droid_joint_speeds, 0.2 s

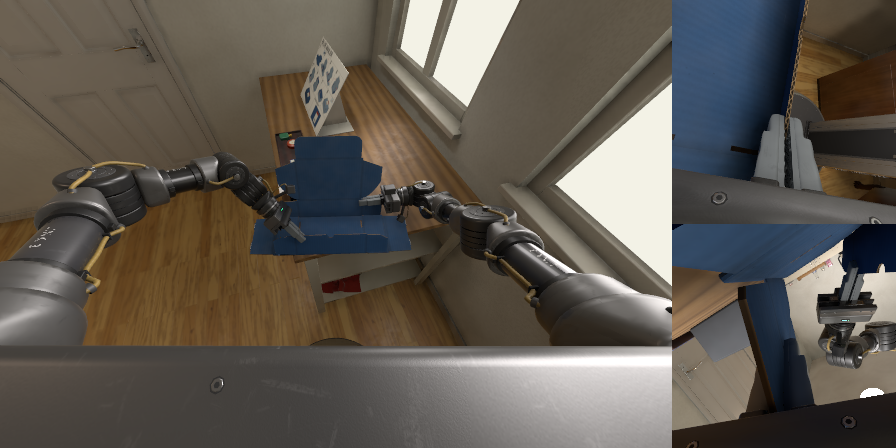R joints 57 14 -102 25 17 78 -92, 624 -90 864, -6 99 -13, -95 -2 30, 3. L joints 71 30 -96 79 -55 31 61, 481 110 860, -34 -64 -69, -89 -2 46, 3. Torso joints 784. Base. Head 0 56. Camera 121 0 1468, 56 0 -83, 0 -100 0

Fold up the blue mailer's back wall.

[-0.01, 0.01, -0.01, 0.01, 0.09, -0.02, 0.04, 1.00, 0.12, -0.60, -0.49, -1.26, -0.41, 1.18, -0.30, 1.00, -0.002, 0.000, 0.000, 0.00, 0.00, 0.00]
